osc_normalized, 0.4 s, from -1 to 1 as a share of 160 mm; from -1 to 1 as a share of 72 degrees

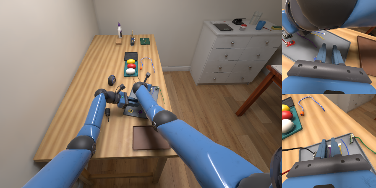R 839 -199 27, 70 -41 -59, -51 -86 -1, 17. L 663 -88 54, 0 -88 -48, -100 0 0, 22. Camera 110 -15 707, 69 -13 -72, -18 -98 0

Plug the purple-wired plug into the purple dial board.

[0.003, -0.001, -0.026, 0.000, 0.000, 0.000, 0.64, 0.000, 0.000, 0.000, 0.000, 0.000, 0.000, 0.54]
